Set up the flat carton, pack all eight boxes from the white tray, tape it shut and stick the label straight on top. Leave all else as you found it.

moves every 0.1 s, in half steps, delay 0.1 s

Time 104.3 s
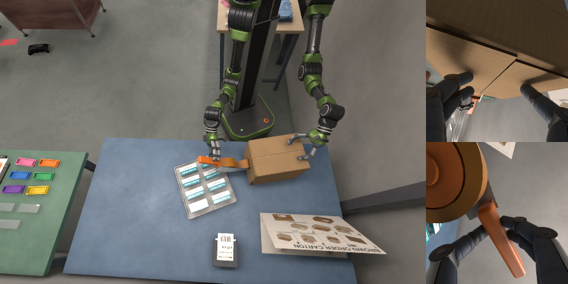C564 R496724332512499401530405505018t500481645i512512646m488520647e526735465 L597724345432570478540509409067t500543645i512458647m488460647e632707456

R497522498502502475500i500493498m500476489 Lt500504500
R498520499503502476500
R500518500502500478500 Li500494501
R503512499502500482500 Lt500503501
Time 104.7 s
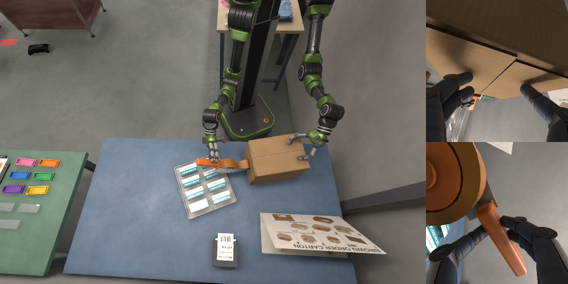C564 R495728332510498401520402504018t500481645i512512646m488521647e525735465 L597724345432570477540509409067t500543645i512458646m488460647e632707457

R504508500501500484500
Li500495501
hold
hold
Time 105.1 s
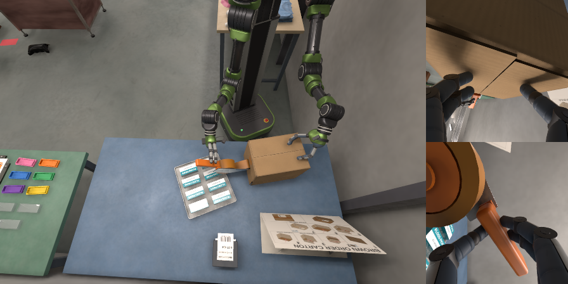C564 R494729332510498401516401503018t500481645i512512646m488521647e525735465 L598724345432570477540509409066t500542646i512458647m488460647e632707457

R506496502 Li500496500
R506494502 Lt500503500
R506488502
R507482500i500494499 Lt500502500i500497501
R507478500
R506474502 Li500498501
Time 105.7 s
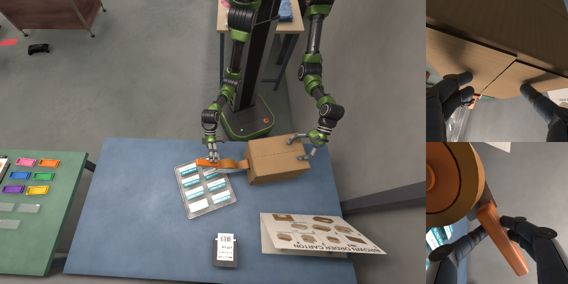C564 R494727332510498401516401503018t500481645i512512646m488521647e525735464 L597724345432570477540509409066t500542645i512458646m488460647e632707457

R506474502
R506472502
R506474502 Li500499501
R506476502
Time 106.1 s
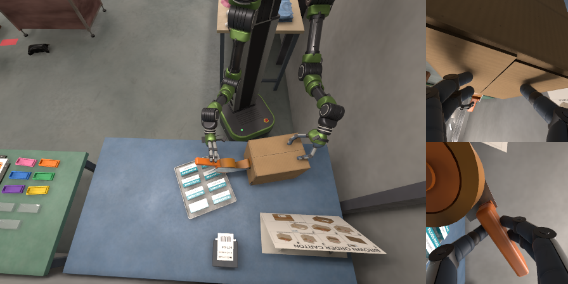C564 R494723332510498401516401503018t500481645i512512647m488521647e524734463 L597724345432570477540509409066t500542645i512458646m488460647e632707457

R506480502 Lt500501501i500500501
R507486500
hold
Li500501501
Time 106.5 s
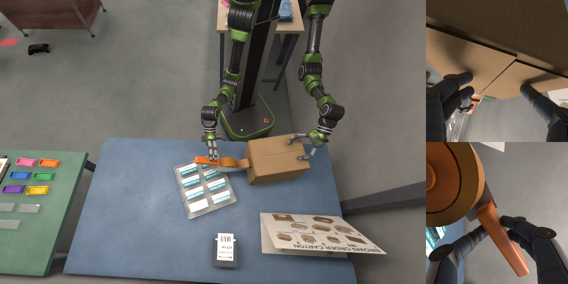C564 R495721332510498401516401503019t500481645i512512647m488521647e524734462 L598724345432570477540509409066t500542646i512458647m488460647e632707457

R506496502
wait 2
R506494502 Li500502501
R506490502 Lt500501500
R507486500 Lt500500499i500502500
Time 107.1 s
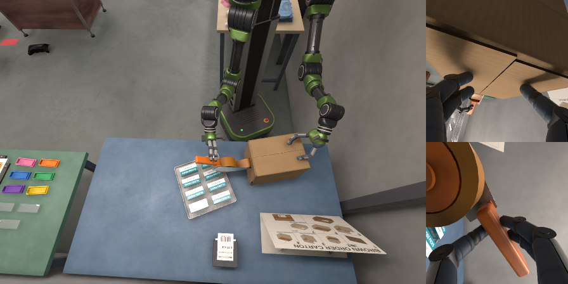C564 R495720332510498401516401503019t500481645i512512647m488521647e524734462 L598724345432570477540509409066t500542646i512458647m488460647e632707457

R507480500 Lt500499500i500503500
R507476500 Lt500499500
R508470503
R508470503500498496500
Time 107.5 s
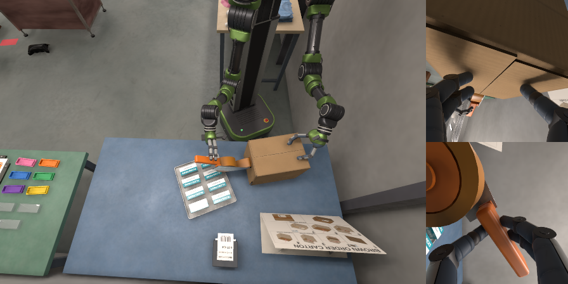C564 R495717332510498401516401503019t500481645i512512647m488521647e523734461 L597724345432570478540509409066t500542645i512458646m488460647e632707457

R507468500500498500500 Li500504501
R506470499500496507500 Lt500499501
R504468498499494516500i500495498m500474488
R504460498499492528500 Li500505501
